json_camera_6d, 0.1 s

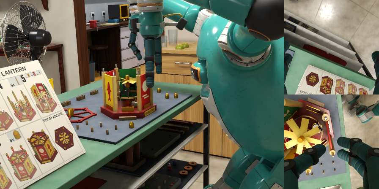R 5 -139 1372, 11 97 23, 80 5 -60, 18, tips 0 -18 145, 12 17 146, -12 17 147. L 24 -48 921, 4 97 25, -9 25 -96, 126, tips 0 75 145, 12 -74 147, -12 -74 147. Base. Camera 445, -4 -97 -26
{"right": {"position": [0.005, -0.139, 1.372], "rotation": [0.594, -0.249, 0.765, 0.796, 0.050, -0.603], "gripper": 0.018, "thumb": [0.000, -0.018, 0.145], "index": [0.012, 0.017, 0.146], "middle": [-0.012, 0.017, 0.147]}, "left": {"position": [0.024, -0.048, 0.921], "rotation": [0.995, -0.012, -0.099, -0.093, 0.253, -0.963], "gripper": 0.126, "thumb": [0.000, 0.075, 0.145], "index": [0.012, -0.074, 0.147], "middle": [-0.012, -0.074, 0.147]}, "base": [0.000, 0.000, 0.000]}

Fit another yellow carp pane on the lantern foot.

{"right": {"position": [0.005, -0.139, 1.372], "rotation": [0.594, -0.249, 0.765, 0.797, 0.050, -0.602], "gripper": 0.018, "thumb": [0.000, -0.018, 0.145], "index": [0.012, 0.017, 0.146], "middle": [-0.012, 0.016, 0.147]}, "left": {"position": [0.024, -0.048, 0.921], "rotation": [0.995, -0.012, -0.099, -0.093, 0.253, -0.963], "gripper": 0.126, "thumb": [0.000, 0.075, 0.145], "index": [0.012, -0.074, 0.147], "middle": [-0.012, -0.074, 0.147]}, "base": [0.000, 0.000, -0.003]}
